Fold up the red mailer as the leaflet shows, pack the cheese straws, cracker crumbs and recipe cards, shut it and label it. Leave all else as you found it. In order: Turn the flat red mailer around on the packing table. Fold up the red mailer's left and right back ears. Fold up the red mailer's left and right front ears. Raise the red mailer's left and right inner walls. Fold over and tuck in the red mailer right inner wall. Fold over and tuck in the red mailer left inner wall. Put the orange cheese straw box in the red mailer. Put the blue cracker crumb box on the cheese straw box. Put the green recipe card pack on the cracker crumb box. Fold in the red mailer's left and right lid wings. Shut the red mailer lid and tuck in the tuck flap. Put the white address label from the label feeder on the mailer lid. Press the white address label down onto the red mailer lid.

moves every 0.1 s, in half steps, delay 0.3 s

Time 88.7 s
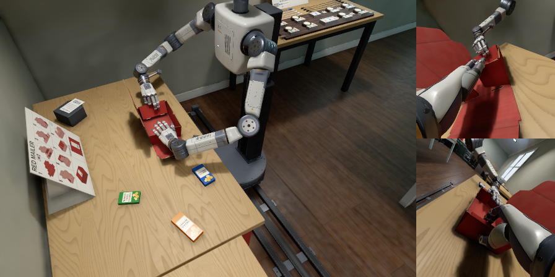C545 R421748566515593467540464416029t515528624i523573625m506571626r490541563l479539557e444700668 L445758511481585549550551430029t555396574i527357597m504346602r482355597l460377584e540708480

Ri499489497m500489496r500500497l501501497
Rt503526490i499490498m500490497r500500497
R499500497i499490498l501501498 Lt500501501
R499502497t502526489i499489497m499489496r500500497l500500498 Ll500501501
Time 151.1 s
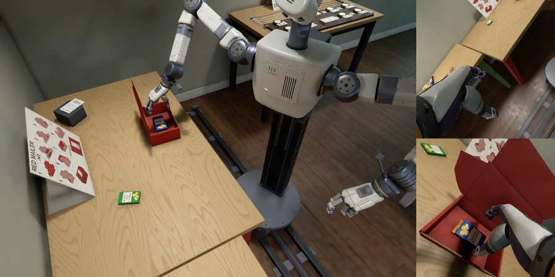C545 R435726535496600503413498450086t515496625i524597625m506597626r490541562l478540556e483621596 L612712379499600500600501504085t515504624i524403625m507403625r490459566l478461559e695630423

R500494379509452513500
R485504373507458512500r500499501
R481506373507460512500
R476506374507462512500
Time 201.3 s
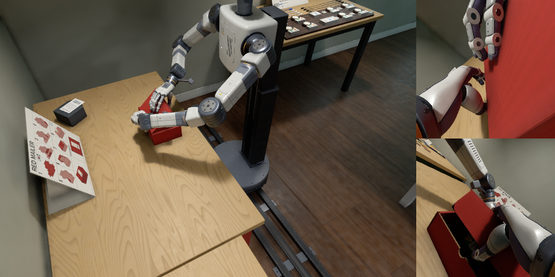C545 R437730540476586456459449424096t515491622i521599626m504606625r488607622l473603603e456704663 L411747528485595527547531417053t515484624i523414625m506418625r490460564l479461558e501683474

Lt501505500i501500500m500497500r500499498l500499499
Ri501494501 Lt501504500i501499500r500499500l500499500
Ri501493502 Lt501503500r500499501l500500501
Lt500503500m500499500r500500502l500500502
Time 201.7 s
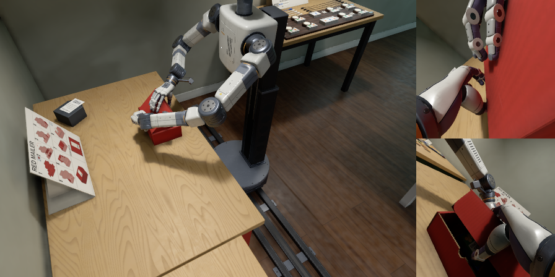C545 R436730540476586456459449424096t515489622i521599626m504606625r488607622l473603603e456704663 L411747528485595527548531418052t514485624i523417625m506418625r490460561l479461555e501683474

Lr500500502
Ll500500502
Ri501493501 Li500499500r500500501
Ri501494501 Lt501501500r500500501
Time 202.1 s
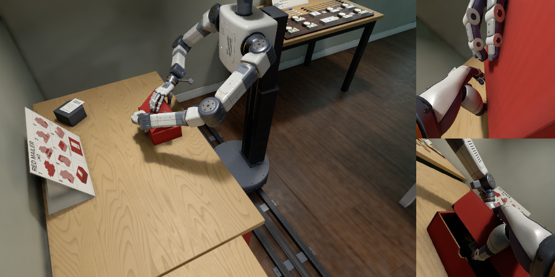C545 R436730540476586456459449424096t515489623i521599626m504606625r488607622l473603603e456704663 L410747528485595527548531418058t515489624i523416625m506416625r490459562l479460556e501683474

Ri500495501
Lr500500501
Li501499500l500501501
hold
Lt500501500
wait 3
Lt501501500
Rt499502500 Lr500500501
hold
Rt499502500
Ri501495501
hold
hold
R500504496506492496500
R499506493511484494500
R497506490516478493500i501494501
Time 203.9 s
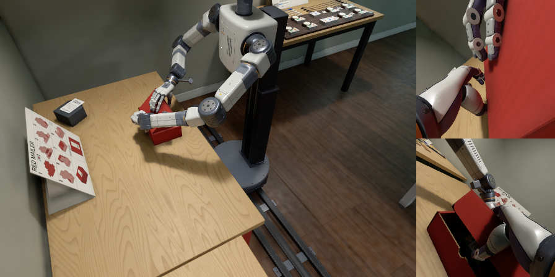C545 R436730540476586456459449424096t516491623i521600626m504606625r488607622l473603603e456704663 L411747528485595527548531418059t515490624i523415625m506416625r490459565l478461559e501683474

R499508491517478494500
R501510492520480493500i503491502
R504512491520484493500t495502501i503490503
R506512490523486492500i504488503
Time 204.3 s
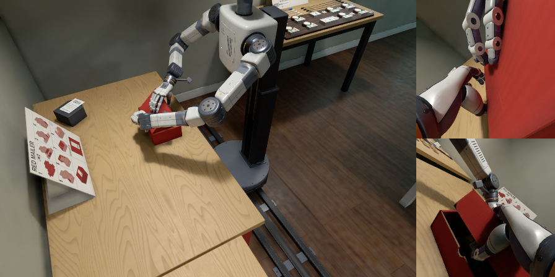C545 R436731539481589458464454419096t518490623i519602625m504606625r488607622l473603603e451699662 L411747528485595527548531417060t515490624i523416625m506416625r490459565l478461559e501683474

R506514490525486493500t494504501i504489503
R510514491529486492500i503494501
R513518495533488492500t495505500i503496501
R513516495526490493500t494505500i503497501e471464460
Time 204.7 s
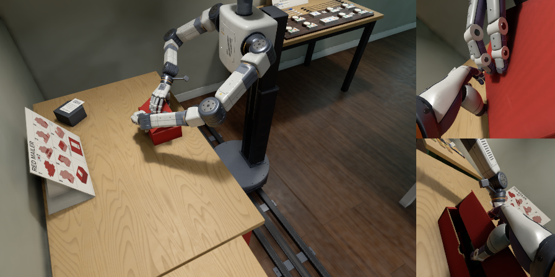C545 R437733538489594467471465411096t517488622i520597626m504606625r488607622l473603603e444691658 L411747528485595527548531417060t515491624i523416625m506416625r490459565l478461559e501683474

Ri504495501
Rt491504500
hold
Rt490504500i505494501
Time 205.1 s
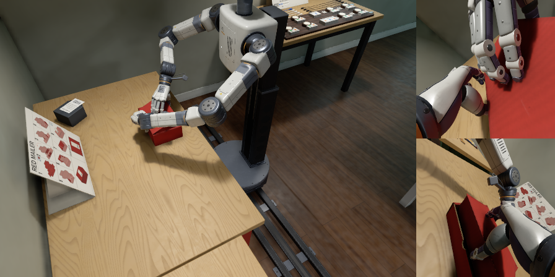C545 R439734538494598481475481405096t519489623i519598626m504606625r488607622l473603603e438684652 L411747528485595527548531418059t515491624i523417625m506416625r490459565l478461559e501683474

Rt489504500i506493502
Rt489504500i506492502
Rt489504500i506491502
Rt488505500i506493502
Ri506492502
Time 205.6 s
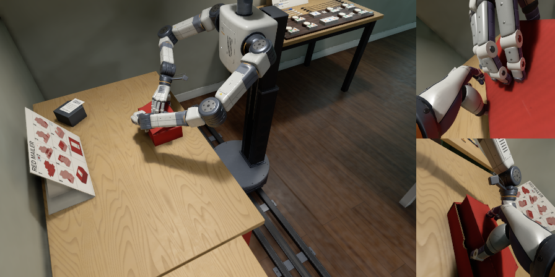C545 R439734538494598482474481405096t518489622i519598626m504606625r488607622l473603603e438684652 L411747528485595527548531418059t515491624i523417625m506416625r490459565l478461559e501683474

Rt487505500
Ri507493502
hold
Ri507493501
Rt489506500i507494501
Ri507495501
Rt490505500
hold
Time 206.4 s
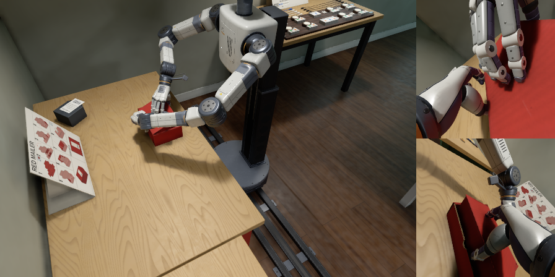C545 R439734538494598482474481405096t516488622i520598626m504606625r488607622l473603603e438684652 L410747528485595527548531418059t515491624i522417625m506416625r490459565l478461559e501683474

Rt491504500
Ri506493501
Rt492504500
Ri506493502
Rt492504500i506490503
Rt493504500
Ri506492501
Rt493504500i506493501
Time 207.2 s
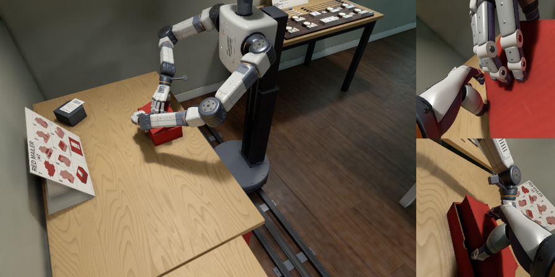C545 R439734538494598482474481405096t516489623i521599626m504606625r488607622l473603603e438684652 L410747528485595527548531418059t515491624i522417625m506416625r490459565l478461559e501683474

Ri506494501
hold
Ri505493502
hold
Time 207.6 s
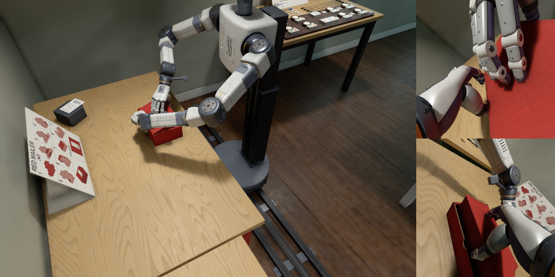C545 R439734538494598482474481405096t518490623i521599626m504606625r488607622l473603603e438684652 L410747528485595527548531418059t515491624i522417625m506416625r490459565l478461559e501683474

Rt493504501
hold
hold
Rt492506501i505494501
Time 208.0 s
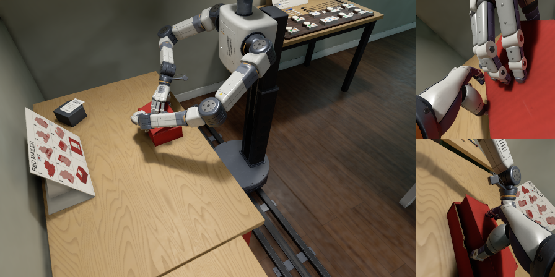C545 R439734538494598482474481405096t518489622i521599626m504606625r488607622l473603603e438684652 L410747528485595527548531418059t515491624i522417625m506416625r490459565l478461559e501683474

Rt492506500
Rt492505500i505495501
hold
Ri505494501
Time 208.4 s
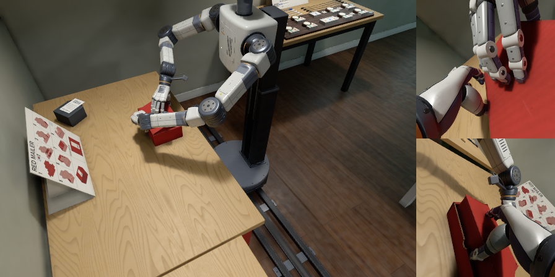C545 R439734538494598482474481405096t519488622i521599626m504606625r488607622l473603603e438684652 L410747528485595527548531418059t515491624i522417625m506416625r490459565l478461559e501683474

hold
Ri504493502
hold
Ri504492502
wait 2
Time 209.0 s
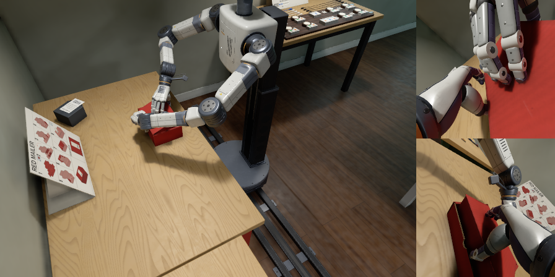C545 R439734538495598482474481405096t519489622i521599626m504606625r488607622l473603603e438684652 L410747528485595527548531418059t515491624i522417625m506416625r490459565l478461559e501683474

R512512496514492497500t492504500
R522518498525488493500
R527522498532488491500
R522522500533492492500 Lt500501500i501497500m500499500r500500501l501500501
R517518500528494494500 Li501497500
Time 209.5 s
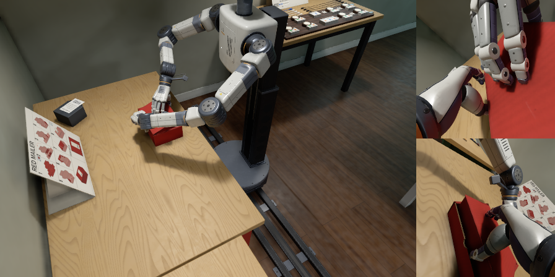C545 R440735538496599485475485404096t519489622i521599626m504606625r488607622l473603603e438684651 L410747528485595527548531418059t515491624i523417625m506416625r490459565l478461559e501683474

R513516501521494496500
R506510500514496497500t501498501
Rt503496501i499499500
Ri498500500 Li500501500
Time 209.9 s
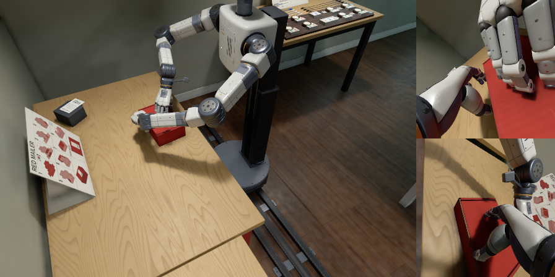C545 R444738539500600503478502402093t512492622i525594627m504607625r488607622l473603603e435680643 L411747528485595527548531418062t515491624i524414625m506415625r490459566l479461559e501683474

Rt502498500i497500500m502498501
Ri499502500
Ri498502500
R501504503t500506501i498497500m501490501r500493500l500494503 L498494499t500507500i500493500m500493500
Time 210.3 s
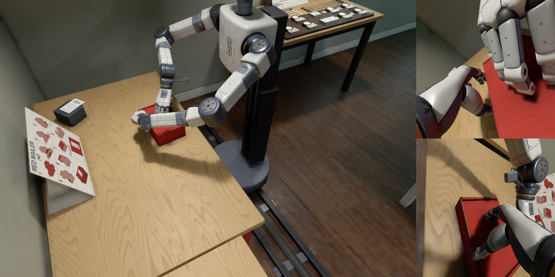C545 R444738539500600505479505402096t514488623i524593627m503608624r488607622l473603603e434679641 L411747528485595527547531417062t515491624i524415625m506415625r490459566l479461559e501683474

R500480504503500499500t500511502i498494499m501486501r500488500l500490505 L498472499t500518499i500480499m500481500
R491456516500502500500t500514501i499495498r500489500l500490505 L502444496t500519499i500482500m500480501
R465448548491510507500t500513500i500497498m500488500r500489500l500488503 L515416489500498500500t500514499e517446457
R440460584482516512500t500510500i500494499m500488500r500489500l500489502 L535410478499494497500i500497499m500495500e532430442
R425478604476520516500t500511500i500489500m500488500r499489500l500487501 L563428457495488496500
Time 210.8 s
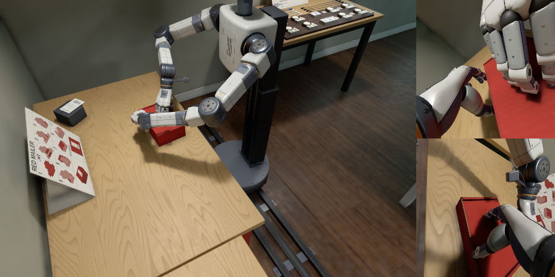C545 R444737539501600506479506402087t515493624i521591627m504600625r488600622l473597606e434679641 L411745528485595527547531417077t515498624i524407626m506407625r490459566l479461559e501682473

R421492608474520517500t500511500i500488500m500488500r499489500l500491500 L585456440494486493500
R422498606475522518500t500510500i500494500m500489500r500488500l500497500e557488629 L599474428495484491500
R421498604475522518500t500508500i500495500m500495500r500495500l500498500 L599478426495484491500
R421498604475520518500t500503500m500496500r500495500 L599480426494482493500
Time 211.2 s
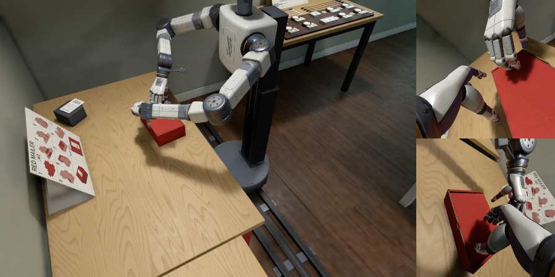C545 R434729552493600496470494405061t515508625i521583626m504585625r488586622l473582610e437675660 L417729523485596524551529419096t515512623i524398625m506394626r490459566l479461559e508670462

R422500606475520518500t500503500 L599482428494482493500e605454459
R421500608475522518500t501506499i500496499m500496499 L599482428493484491500
R423500605476520516500t500501500i500499500m500499500 L595480431493484491500
R430500592479518515500 L587484436495486491500
